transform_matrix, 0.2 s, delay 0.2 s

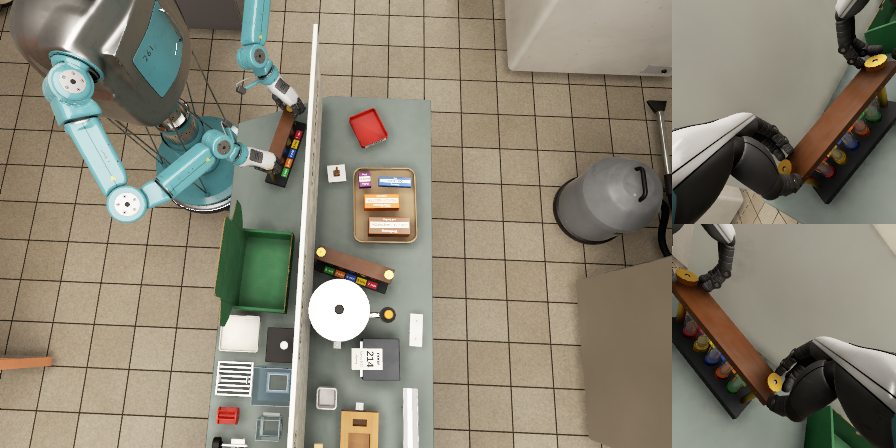R 466 -206 138, 0 0 -100, 99 12 0, 21, tips 15 28 124, 24 72 126, 6 54 119. L 480 5 137, 1 0 -100, -97 24 -1, 30, tips 14 -24 124, 24 -68 125, 6 -69 125. Base. Camera 793 -667 1504, -5 24 -97, 97 23 0
right matrix: -0.120 0.993 0.004 0.466 0.993 0.120 -0.001 -0.206 -0.001 0.004 -1.000 0.138; gripper: 0.021; thumb: 0.015 0.028 0.124; index: 0.024 0.072 0.126; middle: 0.006 0.054 0.119
left matrix: -0.237 -0.972 0.005 0.480 -0.972 0.237 -0.003 0.005 0.001 -0.006 -1.000 0.137; gripper: 0.030; thumb: 0.014 -0.024 0.124; index: 0.024 -0.068 0.125; middle: 0.006 -0.069 0.125
base: 0.000 0.000 0.000

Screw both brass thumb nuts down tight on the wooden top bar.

right matrix: -0.531 0.848 -0.003 0.465 0.848 0.531 -0.002 -0.206 0.000 -0.004 -1.000 0.137; gripper: 0.045; thumb: 0.016 0.017 0.125; index: 0.024 0.076 0.126; middle: 0.007 0.077 0.125
left matrix: 0.313 -0.950 0.005 0.481 -0.950 -0.313 -0.003 0.004 0.004 -0.004 -1.000 0.138; gripper: 0.044; thumb: 0.015 -0.017 0.124; index: 0.024 -0.076 0.126; middle: 0.006 -0.076 0.126
